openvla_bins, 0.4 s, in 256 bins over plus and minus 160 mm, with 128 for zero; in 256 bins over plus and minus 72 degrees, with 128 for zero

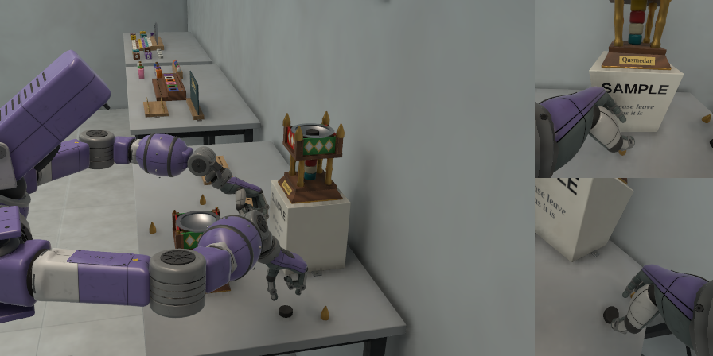R 46 270 1325, -3 92 40, 93 -12 34, 28, tips 15 17 125, 16 77 125, 6 43 74, -10 40 66. L -30 119 1543, 26 96 -15, -88 17 -44, 17, tips 15 -24 125, 15 -70 125, 6 -43 74, -10 -40 66. Base. Camera 833, 2 -92 -40

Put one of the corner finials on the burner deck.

128 129 128 128 128 128 76 128 128 128 128 128 128 128 128 128 128 128 128 131 158 143 128 128 128 46 128 128 128 128 128 128 128 128 128 128 128 128 128 128 128
